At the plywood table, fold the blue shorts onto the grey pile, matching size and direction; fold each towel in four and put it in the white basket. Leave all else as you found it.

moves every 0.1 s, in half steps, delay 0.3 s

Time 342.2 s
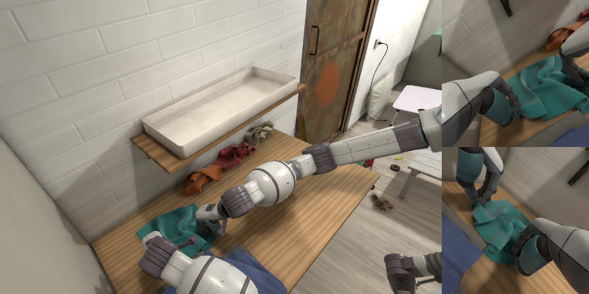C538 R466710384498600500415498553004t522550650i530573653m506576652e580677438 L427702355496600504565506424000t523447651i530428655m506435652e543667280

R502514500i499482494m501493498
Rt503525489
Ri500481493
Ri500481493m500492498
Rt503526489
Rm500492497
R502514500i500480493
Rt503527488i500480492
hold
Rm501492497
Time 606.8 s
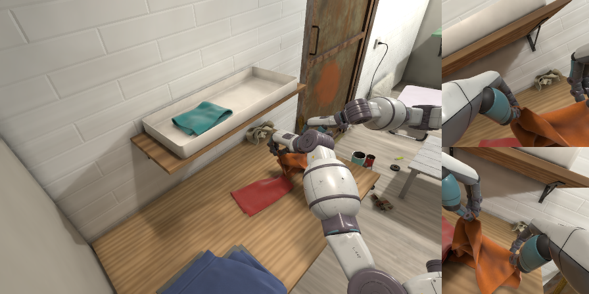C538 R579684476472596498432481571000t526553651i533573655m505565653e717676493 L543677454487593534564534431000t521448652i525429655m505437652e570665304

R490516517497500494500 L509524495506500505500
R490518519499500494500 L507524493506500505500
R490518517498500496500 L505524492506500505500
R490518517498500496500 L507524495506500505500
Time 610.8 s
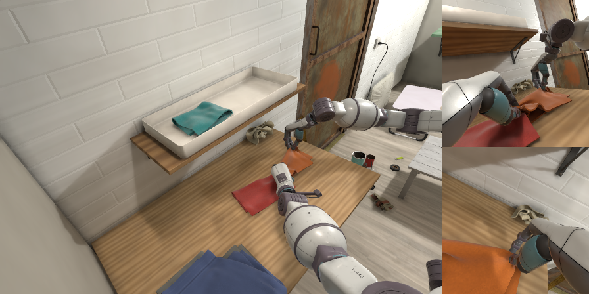C538 R568704496494599486432506573000t526552652i533572655m505565653e702678491 L546703442517575564533557425000t522448652i525428655m505437652e561638282

R500500500 L500500500
L500500500
L500500500
L500496496t503481492i504518493m501501499
L503492492t501501498i504504497m501491501
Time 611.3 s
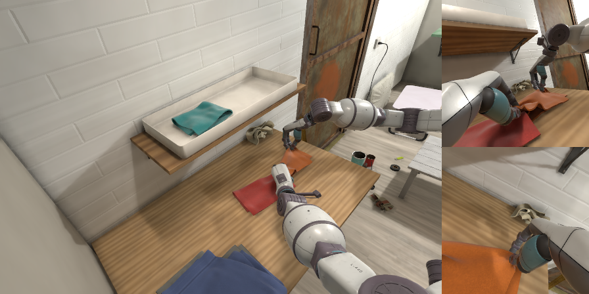C538 R567705498495599486432507573000t526552652i533572655m505565653e700677491 L546703442518574564532557425000t522448652i525428655m505437653e561635284

Lt499515501i503493499m501484502
L502496498t498506502i502503500m500496502
L504494496498496502500t498508502i501500501m500498501
L507488489494492503500t499504500i501498500m500498500
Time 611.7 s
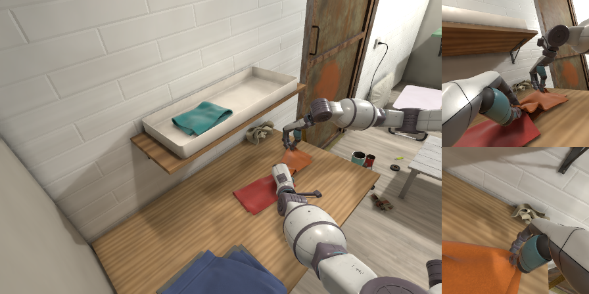C538 R567705498495599486432507573000t526552652i533572655m505565653e700677491 L547702441518574564532557425000t524449652i529428654m506432653e561634283

R500500500 L510488481494490503500t500508500i500492500m500492500
L506482479494490503500t500499500i500499500m500501500
L504486478494490503500t500501500i500499500m500499500e538602462
L502484482493488505500t500501500i500499500m500499500e537586474
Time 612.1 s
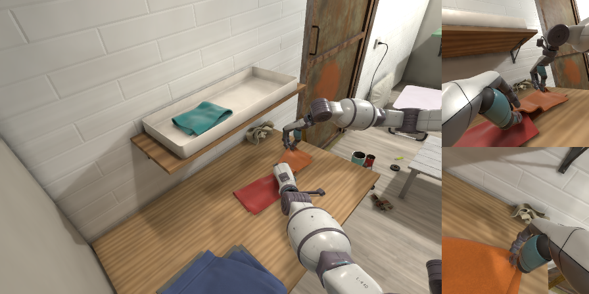C538 R567705498495599486432507573000t526552652i533572655m505565653e701677491 L548700439515577563534555424013t521459653i530426654m506425654e562641278

L493488485489486505500t500505500i500495500m500494500e529566489
L483484492485482505500t500501500i500499500m500499500e516538504
L480486496483482504500t500502500i500498500m500498500e507520513
L478486498483482504500t500500499m500500499
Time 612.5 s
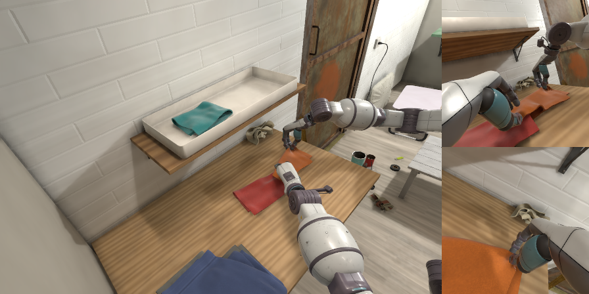C538 R567705498495599486432507573000t526552652i533572655m505565653e700678491 L548697435507580559539552424019t521462653i530423655m506422655e570661270

L478486498485482505500t500501500i500499500m500499500
L478486498483482504500t500499500i500501500m500501500
L478486498483482504500
L478484498483482504500i500502500
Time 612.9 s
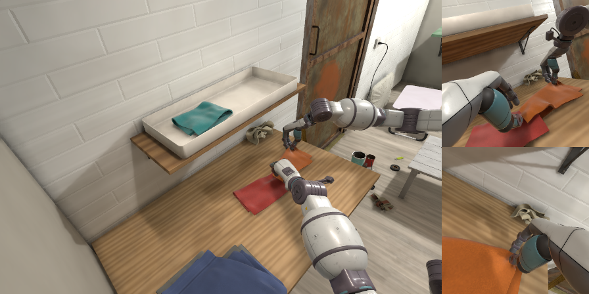C538 R567705498495599486432507573000t526552652i533572655m505565653e700677491 L543694433498587550547545424023t521464653i530420655m506420654e572666272

L480488498483484504500t500497500
L480486498483484504500t500499500m500501500
R500500500498500500500 L486490499
L496496500496496502500t500501500
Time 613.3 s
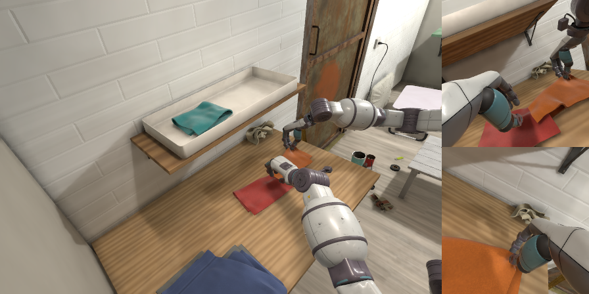C538 R567705498495599486432507573000t526552652i533572655m505565653e700677491 L538692432490591539556538426021t521463653i530422655m506421654e571665276

hold
hold
L493508505494502499500t500502500i500498500m500499500
L487514511490502497500
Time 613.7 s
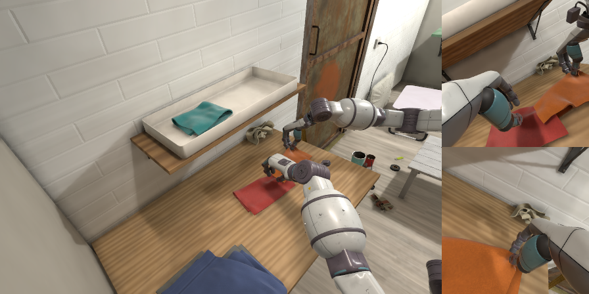C538 R567705498495599485432507573000t526552652i533572655m505565653e700677491 L536690432487593533560534427020t521462653i530422655m506422654e569663280

L482516514488502495500t500505500i500495500m500495500
L482516514486504495500t500501500i500499500m500498500
L482518514486504497500t500504500i500496500m500496500e487472533
L482518514484504496500t500501500i500499500m500499500
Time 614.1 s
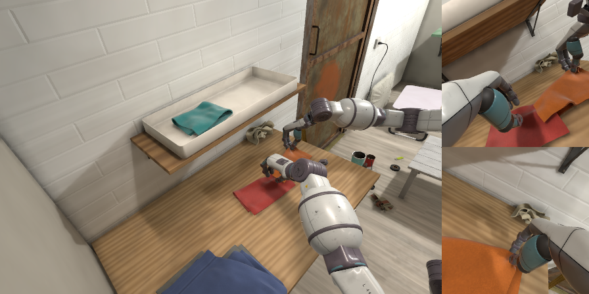C538 R567705498495599485432507573000t526552652i533572655m505565653e700677491 L534692433488595529559530425023t521464653i530420655m506421654e568662282

L480520514485502494500t500505500i500495500m500496500
L480518516485504494500t500501500i500499500m500499500
L484524514485504494500t500504500i500496500m500496500
L487524513486504495500t500501500i500499500m500499500
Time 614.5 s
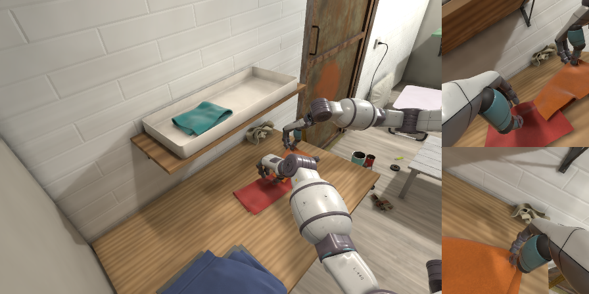C538 R567705498495599485432507573000t526552652i533572655m505565653e700678491 L530696436493598518558518421030t521467653i530417655m506417654e566656291

L489526511486502495500t500504500i500496500m500496500
L489526509486502497500t500501500i500499500m500499500
L491522509488502497500t501504500i500496500m500496500
L491520507490502497500t501504500m500496500
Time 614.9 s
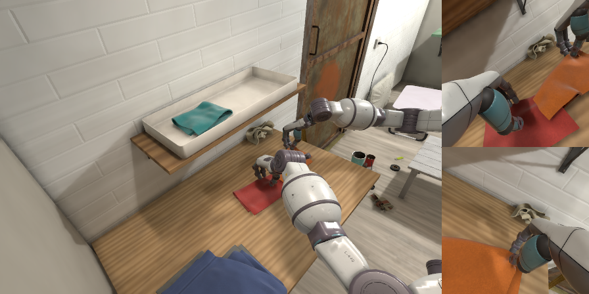C538 R567705498495599485432507573000t526552652i533572655m505565653e700678491 L527701438497600508556509418036t521470653i530414655m506414654e565654297

L495512506494502497500
Lt500502500
L500500500
hold
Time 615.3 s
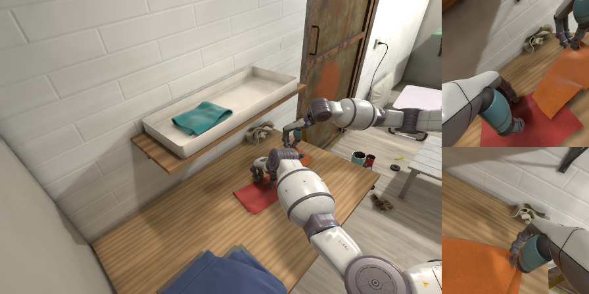C538 R567705498495599485432507573000t526552652i533572655m505565653e700678491 L526706439500600500555500417044t522474653i530410655m506409654e565652304

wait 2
L500502500
L500504500
L500504500
L500504500
L500504500
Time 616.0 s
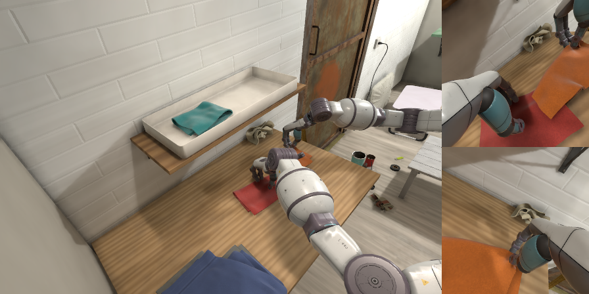C538 R567705498495599485432507573000t526552652i533572655m505565653e700678491 L526706439500600500555500416046t522475653i530409655m506408654e565652305

L500504500
hold
L496502502500498500500
L489504505500496500500
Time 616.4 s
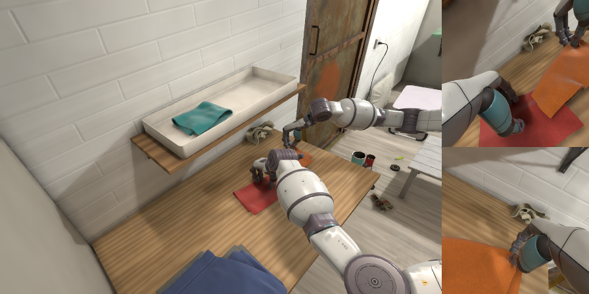C538 R567705498495599485432507573000t526552652i533572655m505565653e700678491 L526707439500600500555500417046t522475653i530409655m506408654e565653305

L487504505500494500500
L487504505
L487502505500494502500
L487502505500494502500
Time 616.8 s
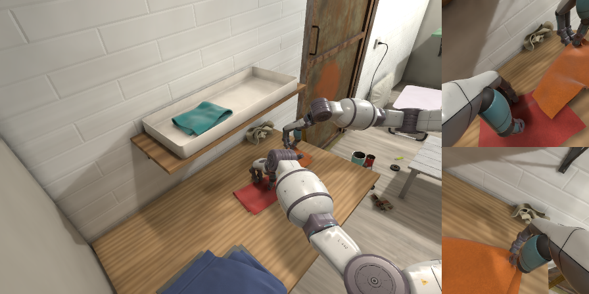C538 R567705498495599485432507573000t526552652i533572655m505565653e700678491 L525708439500600500556500417046t522475653i530409655m506408654e566653305

L487502505500494500500
L487504505500496500500
L487504505500496500500
L487502505500494500500
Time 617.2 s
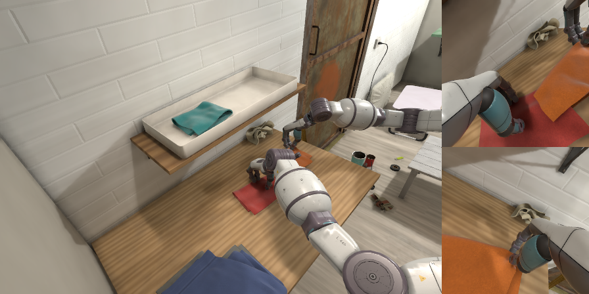C538 R567705498495599485432507573000t525552652i533572655m505565653e700678491 L522708441500600500559500420046t522475653i530409655m506408654e566653307

L487500505500494500500
L487502505500494502500
L487502505500494502500
L487502505500494500500
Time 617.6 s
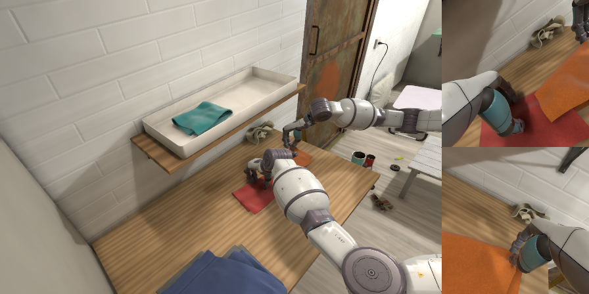C538 R567705498495599485432507573000t525552652i533572655m505565653e700678491 L519709441500600500562500422046t522475653i530409655m506409654e566653310

L487502505500496500500
L487502505500496500500
L487502505500494500500
L487502505500494500500
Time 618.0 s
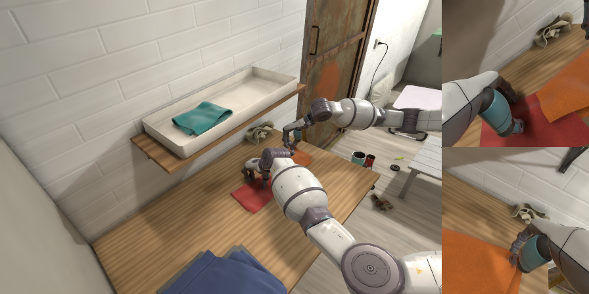C538 R567705498495599485432507573000t525552652i533572655m505565653e700678491 L517709442500600500566500425046t521475653i530409655m506409654e567653312

hold
hold
L500502500
hold
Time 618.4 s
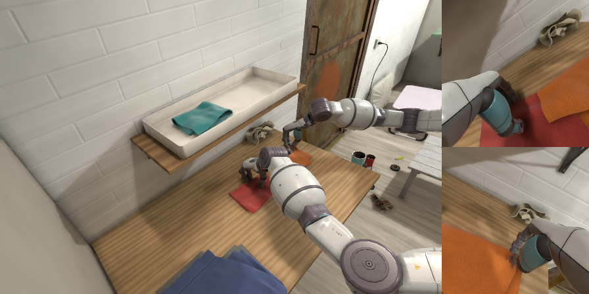C538 R567705498495599485432507573000t526552652i533572655m505565653e700678491 L514709443500600500568500427046t521476653i530409655m506409654e567653314

hold
Rt500524489i496478491m501494497 L500492500t499499500m500501500
R498498502t498513495i497486495m501499499 L500484500t500498500
Rt497495500i498498498m501507501 L500478500
R498496500502500502500t497493502i499498500m501506502 L502478498502500502500i500501500m500501500
R502488496t497489502i499502500m500509502 L509476493508502503500t500496500i500503500m500501500
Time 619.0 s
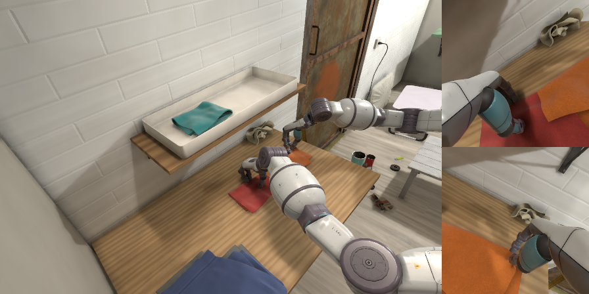C538 R567705498495599485432507573000t525552652i532572655m505565653e700678491 L514709443500600500569500427046t521475653i530409655m506409654e567653314

R507478495504502504500t497491502i499502500 L517474490512504505500t500499500i500502500
R507472493506504505500t499492500i500505499m500506500 L522474486515504508500t500498500i500502500
R507472491506504505500t500499500i500501500m500499500 L524474486515506508500t500494499i500504499m500503500
R507472491506504505500t501498500i500503500m500501500 L522476486515506506500t500499500i500501500
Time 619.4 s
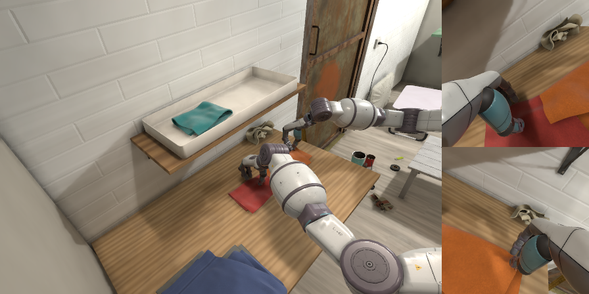C538 R567704498494599486432506573006t522545653i530572655m506572654e700677491 L515704443499600502568502427043t521473653i530410655m506410654e566652312

R509476491m500501500 L523478488515506506500t500497500i500503500m500501500e499508454
R512486481506504503500t500495500i500505500m500506500 L528484483515506506500t500502500i500499500m500501500
R517494470510506503500t500500499i500501500m500501500 L534488481517506506500t500498500i500501500
R520502462510508503500t500497500i500503500m500503500 L537494478518506504500t500501500m500502500
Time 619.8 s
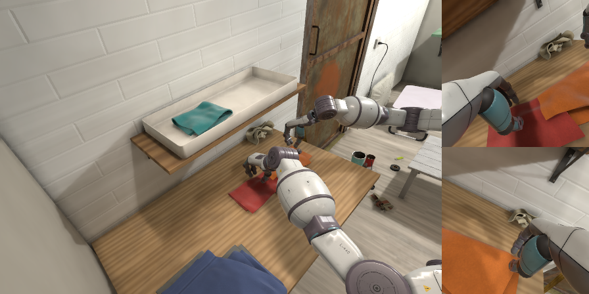C538 R568698496490599490434501575015t521540654i530576655m506575655e702677492 L519698441493599513565514425035t522469653i530414654m506412654e566655302

R520500462510508505500t500499500i500501500m500501500 L537496478518508504500t500499500m500501500
R518502462510506505500t500495500i500505500m500505500 L537496478518508504500t500499500
R520502464510506503500t500499500i500501500m500501500 L539498478517508506500t500495499i500503499m500501499
R520502464510506503500t500497500i500503500m500503500e504506496 L537496478517508506500t500501500i499500500m500500501e515526449
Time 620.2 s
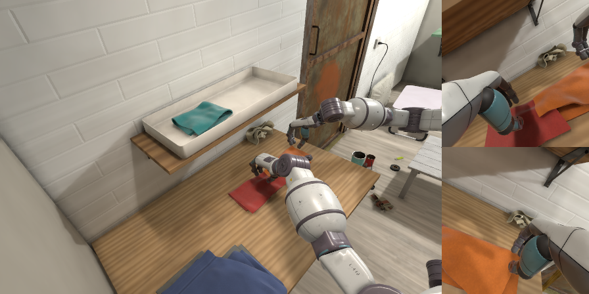C538 R571696491487599496437495577021t521537653i530579654m506579655e705677492 L526695438490596525561526425034t522469653i530414654m506413654e567659291

R520502462510506503500i500501500m500501500e504506496 L536496480518508504500t500496500i500503500m500502500e515524451
R518500464512508503500t500497500i500502500m500502500e501508494 L536496480518508504500t500501501i500499501m500500501e519528454
R518504464510508503500t500498500 L534498479518506504500i500501500m500501500e523532456
R516514465510508501500i500501500 L524498486512504503500m500501500
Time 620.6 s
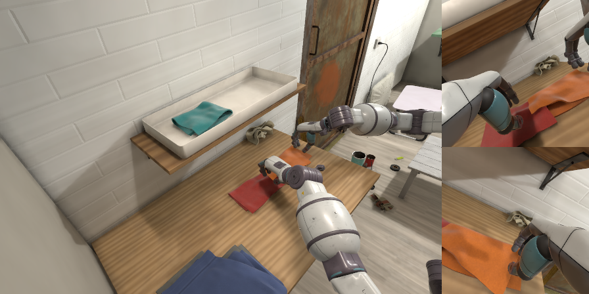C538 R575697484484599504441487580027t521534653i530582654m506582655e707680490 L533694434488592537555538426031t522466653i530416654m506415654e570665279

R513528467508508499500 L513502493508502503500m500502500
R511532469508508499500 L508502499504500502500
R511532473508508499500 L506504499504500502500
R508518481
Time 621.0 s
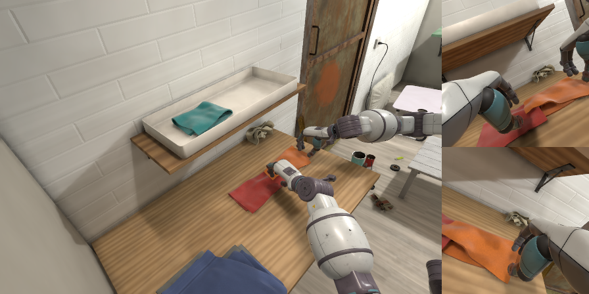C538 R579698477482598512446480581032t521532653i530584655m506584655e708682489 L540693430487587548551547428031t522467653i530417654m506415655e574671271

hold
R500500500
hold
hold
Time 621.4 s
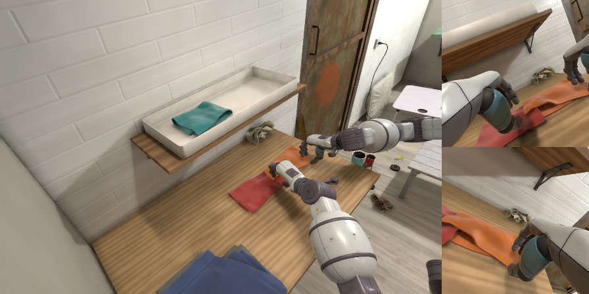C538 R581703471483597518450476583032t521532653i530584655m506584655e707687486 L541693430485585550550550429030t522467653i530417654m506417655e576673270

hold
R498504502498498498500t500499500i500502500m500502500
R494508503496498496500
R494512503494498495500t500497500i500502500m500503500
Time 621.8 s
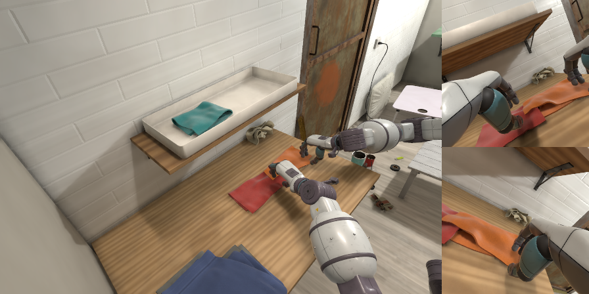C538 R581703471483597518450476583032t521532653i530584655m506584655e706687486 L541693430485585550550550429030t522467653i530417654m506417655e576673270

R494512503494496495500t500498500m500501500
R493512505496496496500t500497500i500502500m500502500
R494508503496498496500i500502500
R496506502
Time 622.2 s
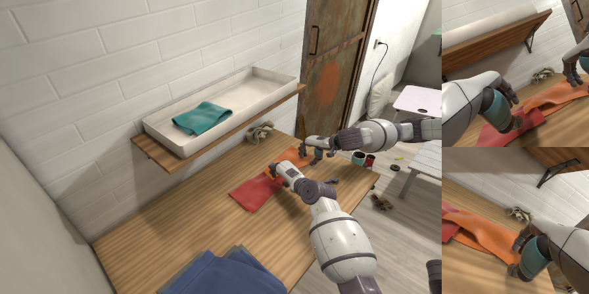C538 R580705472485598515448479583036t521530653i530586655m506587655e706687485 L541693430485585550550550429030t522467653i530417654m506417655e576673270

hold
hold
hold
hold
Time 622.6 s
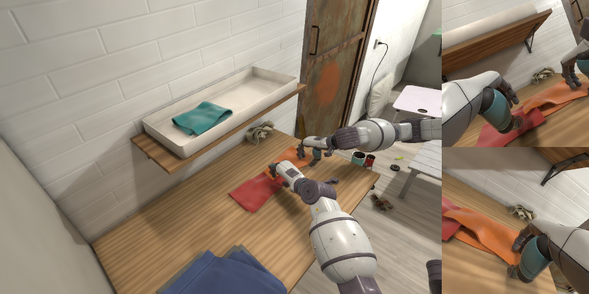C538 R579707472488598513446482582039t521528653i530588655m506588655e705687485 L541693430485585550550550429030t522467653i530417654m506417655e575673270

hold
R498502500
R500504500
R500504500
hold
R498502502t501501500m500499500
R498504502t501506499i500497499m500498499
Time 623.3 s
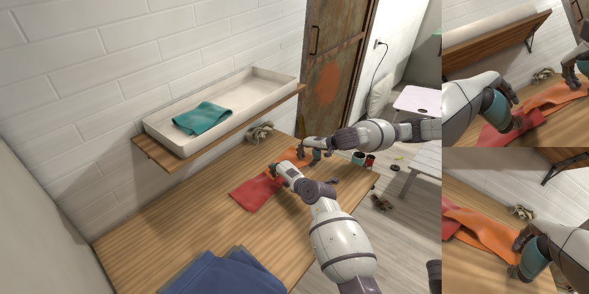C538 R579707472488598513446482582040t521528653i530588655m506588655e705687485 L541693430485585550550550429030t522467653i530417654m506417655e576673270

R498504502t500502500i500499500m500498500
Rt500503500i500496500m500496500
R500500502t500503500m500496500
Ri500496500m500495500
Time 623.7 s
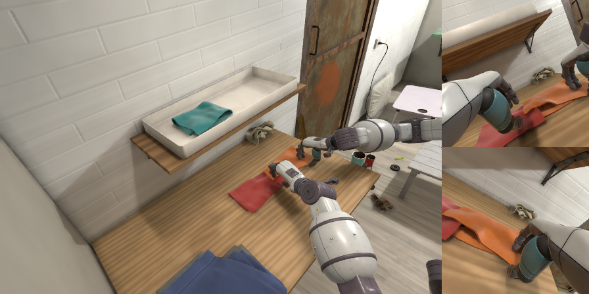C538 R579708473487598513446482582037t521529653i530587654m506587655e705687485 L541693430485585550550550429030t522467653i530417654m506417655e576673270

R498500502t500503500i500496500m500495500
R498500502t500503500i500496500m500496500
R498502502i500496500m500495500
R500502504t500503500i500496500
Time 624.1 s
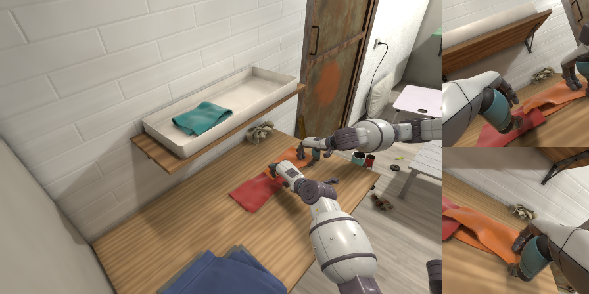C538 R579708473487598513446482582029t522533653i530584654m506583654e705687485 L541693430485585550550550429030t522467653i530417654m506417655e575673270

R498504502t500503500i500496500m500495500
R498502502t500503500i500496500m500496500
R498504502t500504500i500496500
R500502502
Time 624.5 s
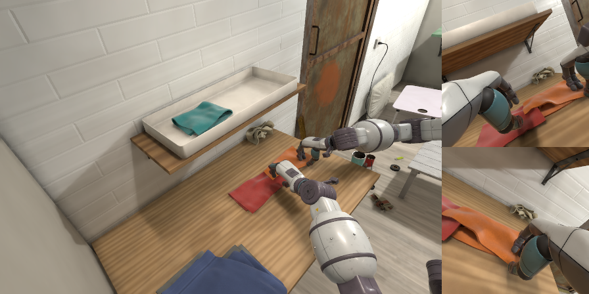C538 R578708473488598513446482582021t522536653i530579654m506577655e705687485 L541693430485585550550550429030t522467653i530417654m506417655e575673270

Rt499504500
R500502500t500510497i500493498m500495498
Rt502520493i500486495m500491497
R500504500t502520493i500486495m501491497
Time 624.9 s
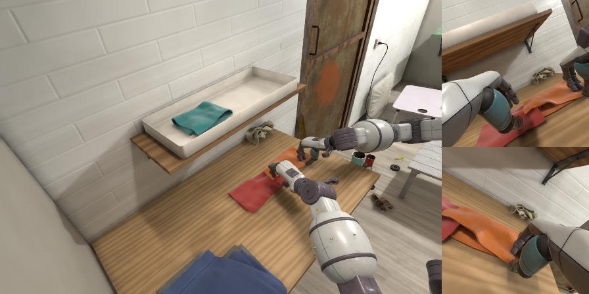C538 R578709474487598513446482582013t522540653i530574655m506574655e705687485 L541693430485585550550550429030t522467653i530417654m506417655e576673270

Rt501512496i500491497m501495498
R500502500t501509498i499493498m500497499
Rt500506498i499495498
Rt500503499i499496499m500498500
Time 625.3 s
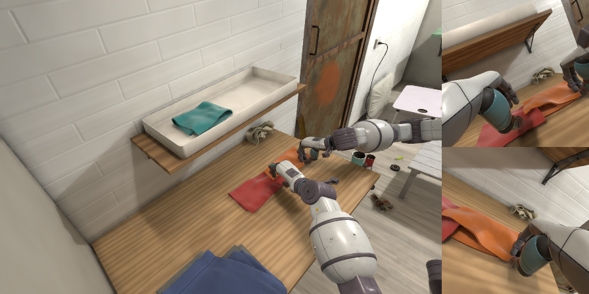C538 R578709474487598513446482582000t522548651i530569653m506569653e705687485 L541693430485585550550550429030t522467653i530417654m506417655e575673270

Rt501508498i500493498m500496499
R500504502t501510497i500492498
R498504502t502519493i500486495m500493497
R498502504t503527489i499481492m501490496
Rt503528488i499481491m501490495
Ri499480491m501490496
Rt504528487
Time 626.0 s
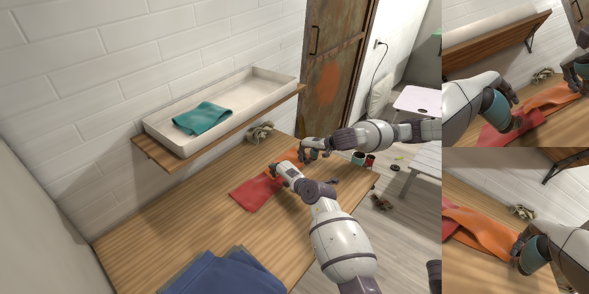C538 R578709474487598513446482582000t522548652i530568654m506567653e705687485 L541693430485585550550550429030t522467653i530417654m506417655e576673270

Rm501490495
Ri501479491
Rt504529488m501489495
Ri499479491
hold
Rm500489495
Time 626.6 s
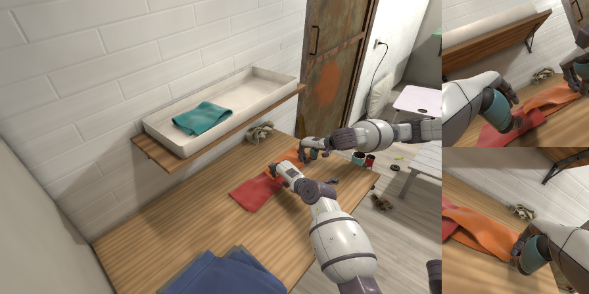C538 R578709474487598513446482582000t523549652i533568654m506566653e705687485 L541693430485585550550550429030t522467653i530417654m506417655e575673270

Rt503527488m500488495
hold
Ri498486493
Rt504528487
R502498502500498500500
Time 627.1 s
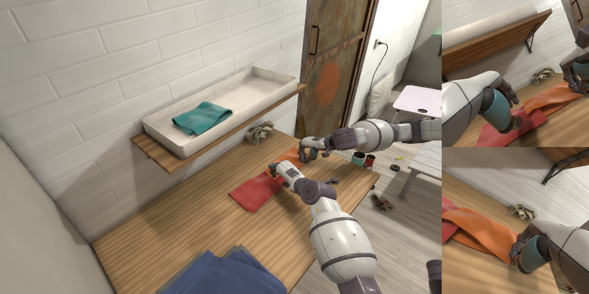C538 R578709474487598513446482582000t522551652i531561652m506566654e705687485 L541693430485585550550550429030t522467653i530417654m506417655e576673270

R502494502502496502500i493489495
R504490502502496504500
R504486502502498504500
R504484504502498504500i498483492m501488495
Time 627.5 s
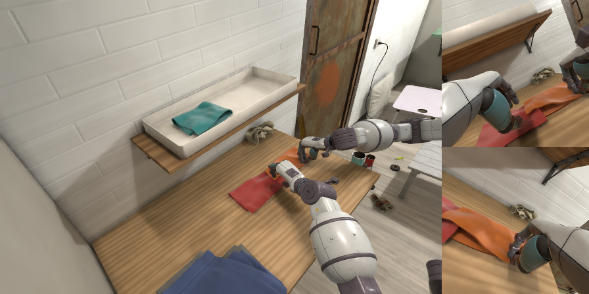C538 R578708474487598513446482582000t523552651i536558651m505566654e705687485 L541693430485585550550550429030t522467653i530417654m506417655e576673270

R504484502501498506500
R504484502501496506500t504528487
R504484502501496506500i493489494m502487494
R505484507502496504500i493490495
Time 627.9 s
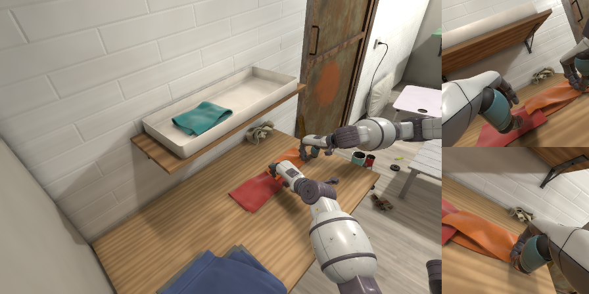C538 R578706475484598514444479581000t521552651i531562653m505566654e707686486 L541693430485585550550550429030t522467653i530417654m506417655e575673270

R505486511502496504500i494487494
R505486513501496506500i498483492
R505486513501496506500
R507486511500494504500
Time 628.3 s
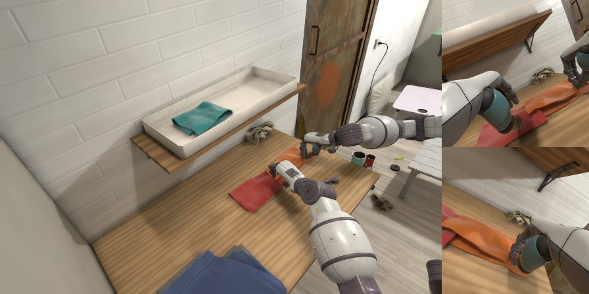C538 R579702476480597515443476579000t521552651i530562653m505566655e711684488 L541693430485585550550550429030t522467653i530417654m506417655e576673270

R507488511500494504500t504528487i494487493
R505488511499496506500i493489494m501486493
R505486511501498506500
R503488510502496504500
